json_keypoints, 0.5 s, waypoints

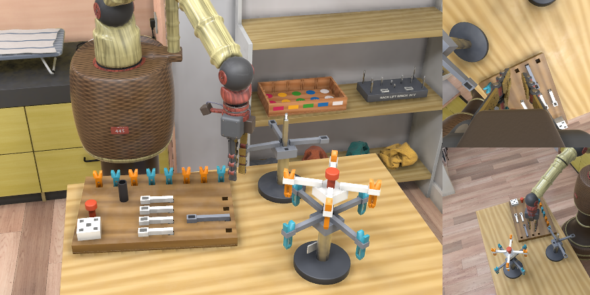R 685 360 166, 0 0 -100, 92 -39 0, 27. Camera 1973 252 1059, -84 5 -54, 6 100 0
{"arm": {"points": [685.8, 360.1, 285.7, 663.6, 369.4, 165.8, 707.0, 351.0, 165.6]}}

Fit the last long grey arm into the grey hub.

{"arm": {"points": [722.3, 325.2, 204.9, 699.3, 325.8, 84.8, 746.5, 325.0, 85.1]}}
